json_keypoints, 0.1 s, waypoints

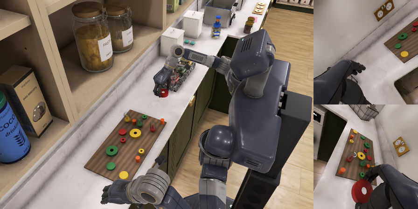R 477 -215 148, 1 1 -100, 34 94 1, 53, tips 15 12 124, 24 80 125, 6 80 125, -10 43 56, -22 42 51. L 299 457 259, 0 0 -100, -100 0 0, 96, tips 15 12 123, 21 -106 124, 4 -106 125, -13 -107 122, -28 -104 102. Base. Camera 37 760 1047, 32 -66 -68, -90 -44 0
{"right": {"points": [475.9, -215.6, 267.5, 464.2, -249.3, 147.3, 488.8, -180.6, 147.8], "thumb": [15.2, 11.9, 124.4], "index": [23.7, 80.0, 125.3], "middle": [6.4, 79.9, 125.4], "ring": [-9.7, 42.6, 55.6], "little": [-21.9, 42.0, 50.6]}, "left": {"points": [299.2, 457.3, 379.1, 240.8, 457.2, 259.3, 356.8, 457.2, 258.9], "thumb": [15.1, 12.0, 123.1], "index": [21.1, -105.7, 124.2], "middle": [4.0, -106.2, 125.3], "ring": [-12.5, -106.9, 121.5], "little": [-28.1, -104.4, 102.2]}, "base": [0.0, 0.0, 0.000]}

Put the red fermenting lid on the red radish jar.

{"right": {"points": [486.9, -292.0, 276.1, 478.0, -319.5, 156.0, 496.1, -263.7, 156.2], "thumb": [15.3, 23.3, 123.5], "index": [22.9, 73.0, 124.5], "middle": [6.5, 73.8, 124.4], "ring": [-9.9, 42.1, 56.1], "little": [-21.5, 42.0, 50.6]}, "left": {"points": [299.4, 457.3, 378.8, 241.1, 457.3, 258.9, 357.1, 457.3, 258.6]}, "base": [0.5, 0.4, 0.000]}
